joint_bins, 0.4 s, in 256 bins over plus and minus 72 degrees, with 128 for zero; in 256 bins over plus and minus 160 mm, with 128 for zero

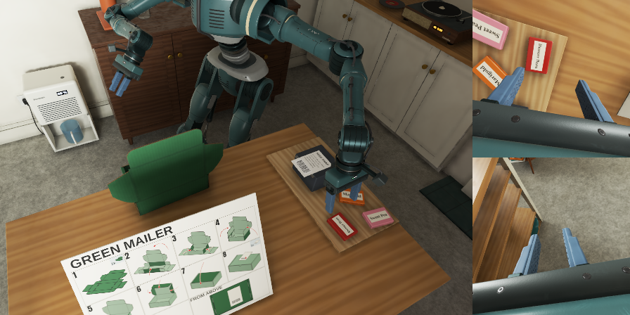R joints 53 38 -73 124 19 -89 76, 481 -116 956, 71 0 -71, 0 -100 0, 34. L joints 31 89 -40 58 86 -73 42, 327 755 961, 7 20 -98, 95 -30 1, 78. Torso joints 436. Base. Camera 913 869 1688, -51 -44 -74, -68 73 4

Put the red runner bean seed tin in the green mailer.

128 128 128 128 128 128 128 80 118 122 121 115 137 144 122 175 128 128 128 128
